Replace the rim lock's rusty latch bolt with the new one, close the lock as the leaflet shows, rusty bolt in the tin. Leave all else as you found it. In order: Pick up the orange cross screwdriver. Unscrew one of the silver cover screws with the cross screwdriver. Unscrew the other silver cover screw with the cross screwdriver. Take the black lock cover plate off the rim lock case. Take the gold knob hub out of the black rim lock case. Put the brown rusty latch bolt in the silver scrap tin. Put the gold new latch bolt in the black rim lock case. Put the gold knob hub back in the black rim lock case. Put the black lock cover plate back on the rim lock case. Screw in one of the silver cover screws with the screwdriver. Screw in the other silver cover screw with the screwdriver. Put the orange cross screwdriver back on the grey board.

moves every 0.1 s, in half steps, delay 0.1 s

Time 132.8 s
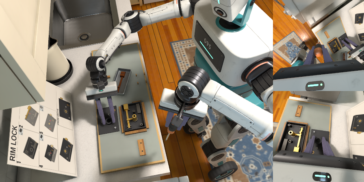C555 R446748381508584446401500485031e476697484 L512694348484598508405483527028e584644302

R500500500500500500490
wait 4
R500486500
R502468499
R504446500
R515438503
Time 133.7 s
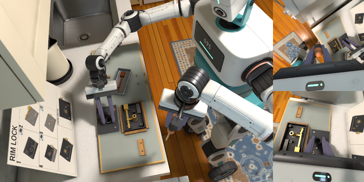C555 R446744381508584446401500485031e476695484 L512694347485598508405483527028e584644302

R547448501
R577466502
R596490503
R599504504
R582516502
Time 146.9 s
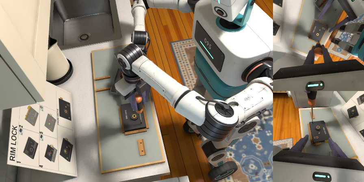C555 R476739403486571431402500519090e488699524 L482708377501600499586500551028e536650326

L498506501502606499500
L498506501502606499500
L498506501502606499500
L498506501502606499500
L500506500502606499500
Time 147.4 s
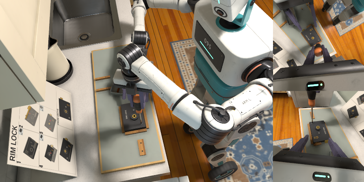C555 R476739403486571431402500519090e488699524 L482708377500600499589499455028e534654326

L500506500502608499500e499514494
L500506500502608499500
L500504500502598499500
L500496500502562499500
L500488500502516499500
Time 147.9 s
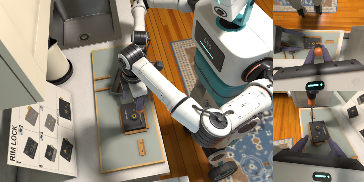C555 R476739403486571431402500519090e488699524 L482707377500600500524500403028e534657325

L501488502500460500500
L500494500498416501500
L500500500500398500500e505484502
L500500500501396502500
L500498500501396502500
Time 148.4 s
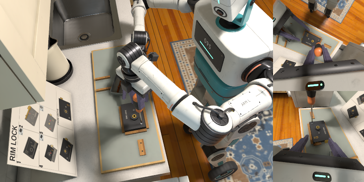C555 R476739403486571431402500519090e488699524 L482706377500600499582500443028e535654326

L500498500501396502500
L500500500500396500500e506482503
L500500500500396500500
L500500500501396502500
L500500500501396502500
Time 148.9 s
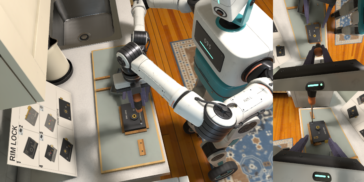C555 R476739403486571431402500519090e488699524 L482706377500600499592500538028e536649326

L500498500500396500500e507480505
L500500500500396500500
L500500500501396502500
L500500500501398502500
L500498500500398500500e509476508
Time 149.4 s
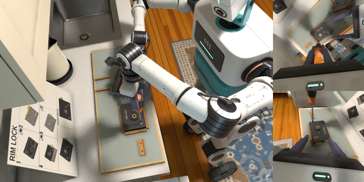C555 R476739403486571431402500519090e488699524 L482706377500600500518500598028e538645327

L500498500500396500500
L500498500500396500500
L500500500500396500500
L500500500500396500500
L500500500500396500500e511472512
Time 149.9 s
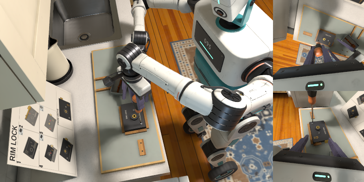C555 R476739403486571431402500519090e488699524 L482706377500600501426500568028e540639329

L500500500500396500500
L500498500500396500500
L500500500500396500500
L500500500498404501500
L500508500498440501500
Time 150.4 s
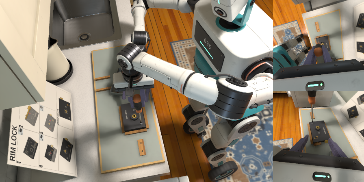C555 R476739403486571431402500519090e488699524 L482706377500600500403500477028e543632333

L500516500500480500500
L500512500
L499506498
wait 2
L499506498500544500500
L499506498500590500500
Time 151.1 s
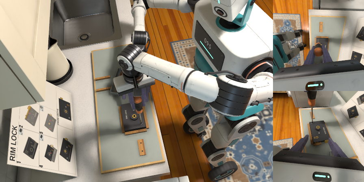C555 R476739403486571431402500519090e488699524 L482708377500600500404500472028e543633333

L499506498500604500500
L499506498500606500500
L499506498500606500500e493522488
L499506498500606500500
L499506498500606500500
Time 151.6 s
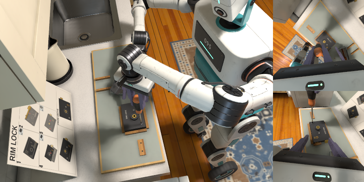C555 R476739403486571431402500519090e488699524 L482708377501600500423500564028e540639330

L499506498500606500500
L499506498500606500500
L497506499502608499500
L497506499502608499500e495520491
L500506500501606502500
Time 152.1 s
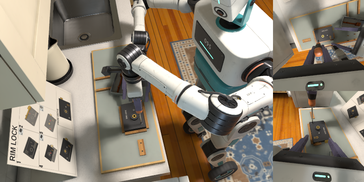C555 R476739403486571431402500519090e488699524 L482708377501600500514500599028e537645328

L500506500501606502500
L497506499502606499500
L497506499502606499500
L498506501502606499500
L498506501502606499500e496518493
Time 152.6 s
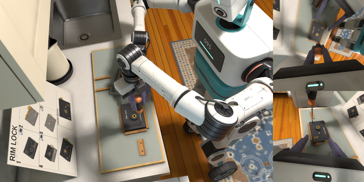C555 R476739403486571431402500519090e488699524 L482708377501600499591500542028e536650326

L498506501502606499500
L498506501502606499500
L500506500502608499500
L500506500502608499500e499516494
L500506500502606499500
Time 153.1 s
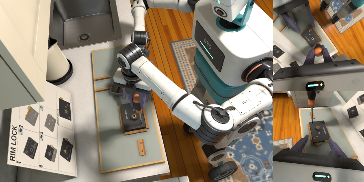C555 R476739403486571431402500519090e488699524 L482708377500600499584499446028e534654326

L498506501502606499500
L498504501502598499500
L500496500502562499500
L500488500502516499500
L500488500500460500500
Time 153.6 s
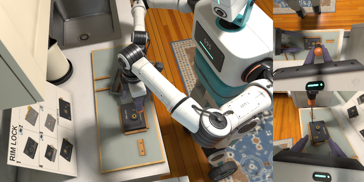C555 R476739403486571431402500519090e488699524 L482707377500600500523500403028e534657325

L500494500500416500500e505482502
L500500500501400502500
L500500500501396502500
L500500500500396500500
L500498500500396500500
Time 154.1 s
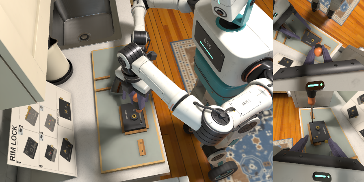C555 R476739403486571431402500519090e488699524 L482706377500600499587500451028e535653326

L500500500500396500500e508480502
L500500500501396502500
L500498500501396502500
L500498500500396500500
L500500500500396500500
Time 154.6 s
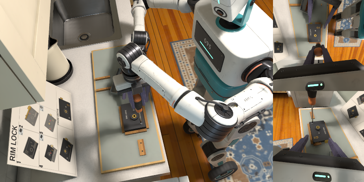C555 R476739403486571431402500519090e488699524 L482706377500600500588500547028e536648327

L500500500501396502500e509478504
L502500499501396502500
L500498500500396500500
L500500500500396500500
L498500501500396500500
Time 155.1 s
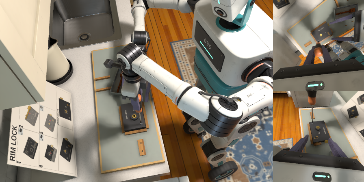C555 R476739403486571431402500519090e488699524 L482706377501600500507500600028e539643328

L500500500500396500500e510474510
L500498500498396501500
L503498501498398501500
L500500500500398500500
L500500500500396500500
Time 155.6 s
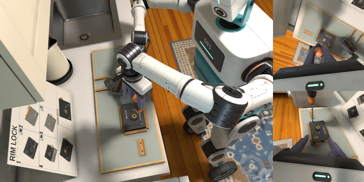C555 R476739403486571431402500519090e488699524 L482706377500600500420500560028e541637331

L500498500500396500500
L500498500501396502500
L500500500500402500500e512474516
L500510500500440500500
L500516500
